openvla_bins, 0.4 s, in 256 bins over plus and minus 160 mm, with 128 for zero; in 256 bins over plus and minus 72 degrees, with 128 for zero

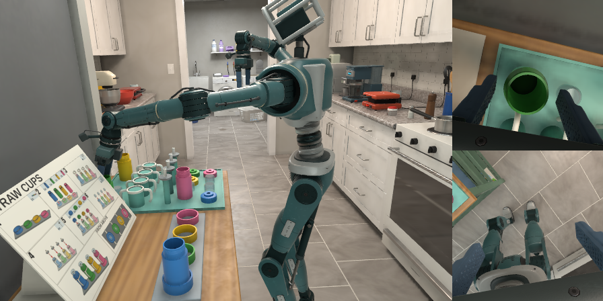R 84 -320 1500, 4 95 30, 39 -29 87, 110. L -429 91 1092, -28 92 28, -4 -30 95, 72. Base. Camera 522, -3 -95 -30

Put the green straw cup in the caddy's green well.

128 128 128 128 128 128 255 129 150 135 128 128 128 168 128 128 128
